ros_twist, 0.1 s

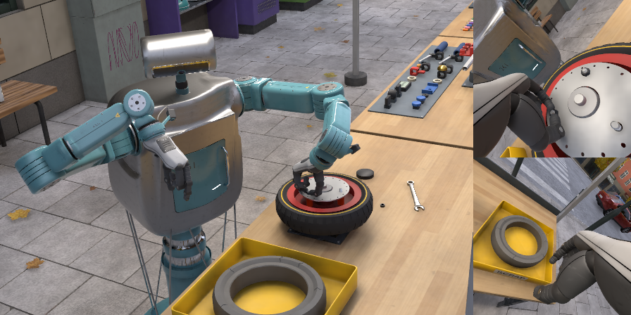R 448 -259 271, 0 0 -100, 100 -1 0, 32, tips 16 15 124, 15 79 126, 6 44 74. L 486 124 115, 0 -1 -100, 99 13 0, 2, tips 18 -34 106, 19 -57 108, 6 -45 63. Base. Camera 1645 -962 1020, -72 53 -44, 62 78 -8

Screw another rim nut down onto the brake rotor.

right_twist: {linear: {x: 0.000, y: 0.000, z: 0.000}, angular: {x: 0.00, y: 0.00, z: 0.00}}
right_gripper: {position: 0.031}
right_thumb: {thumb_x: 0.000, thumb_y: 0.000, thumb_z: 0.000}
right_index: {index_x: 0.000, index_y: 0.000, index_z: 0.000}
right_middle: {middle_x: 0.000, middle_y: 0.000, middle_z: 0.000}
left_twist: {linear: {x: 0.000, y: 0.000, z: 0.000}, angular: {x: -0.01, y: 0.00, z: -1.43}}
left_gripper: {position: 0.000}
left_thumb: {thumb_x: 0.000, thumb_y: 0.000, thumb_z: 0.000}
left_index: {index_x: 0.000, index_y: 0.000, index_z: 0.000}
left_middle: {middle_x: 0.000, middle_y: 0.000, middle_z: 0.000}
cmd_vel: {linear: {x: 0.000, y: 0.000}, angular: {z: 0.00}}
